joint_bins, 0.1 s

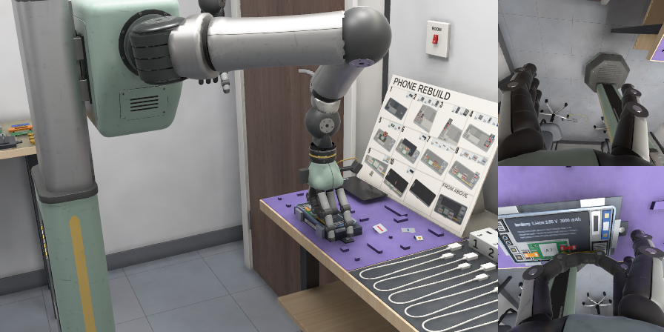R joints 98 40 -124 119 -62 -8 -104, 418 -201 31, -1 0 -100, -1 -100 0, 0, tips 0 -7 127, 23 80 144, 0 4 129, -23 79 144. L joints 149 67 -137 132 -84 21 -122, 381 349 254, 0 0 -100, 0 -100 0, 126, tips 0 76 145, 23 -74 147, 0 -74 147, -23 -74 147. Torso joints 704. Base. Camera -225 -1324 632, 36 87 -34, 92 -40 -4

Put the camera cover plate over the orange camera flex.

129 129 129 129 127 129 128 0 128 128 128 128 128 128 128 128 128 128 128 128 128 128 128 128 128 128 128 255 128 128 128 128 128 128 128 128 128 128 128 128 128 128 128 128
